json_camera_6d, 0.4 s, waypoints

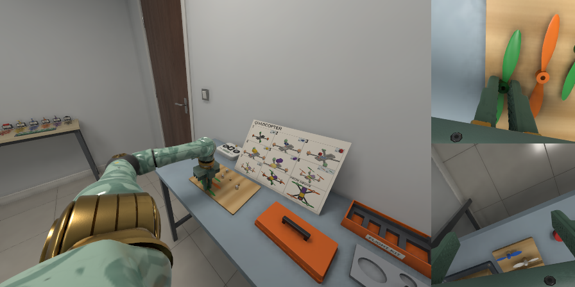R 439 448 -87, 0 90 44, -50 -38 78, 110. L -39 201 673, 0 90 44, 81 -26 52, 13. Base. Head 60 26. Camera 500, 0 -90 -44
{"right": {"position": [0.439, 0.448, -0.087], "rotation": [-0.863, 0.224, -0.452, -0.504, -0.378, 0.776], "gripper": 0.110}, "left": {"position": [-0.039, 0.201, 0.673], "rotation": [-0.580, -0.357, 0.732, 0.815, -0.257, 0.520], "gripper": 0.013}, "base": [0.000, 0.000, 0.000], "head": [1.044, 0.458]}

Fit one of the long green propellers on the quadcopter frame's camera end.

{"right": {"position": [0.439, 0.448, -0.087], "rotation": [-0.863, 0.224, -0.452, -0.504, -0.378, 0.776], "gripper": 0.110}, "left": {"position": [-0.037, 0.127, 0.636], "rotation": [-0.453, -0.397, 0.799, 0.892, -0.198, 0.407], "gripper": 0.000}, "base": [0.000, 0.000, 0.000], "head": [1.043, 0.458]}
